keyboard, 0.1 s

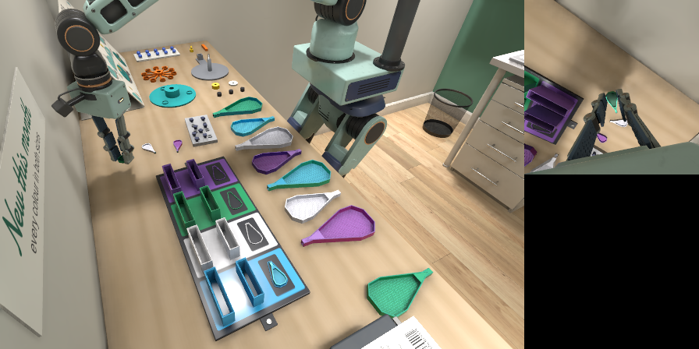R -330 478 575, -1 100 0, -97 -1 26, 24. Base. Camera 543, 2 68 73, 100 -3 0

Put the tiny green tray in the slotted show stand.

> d23 r8 s9 q3 x4
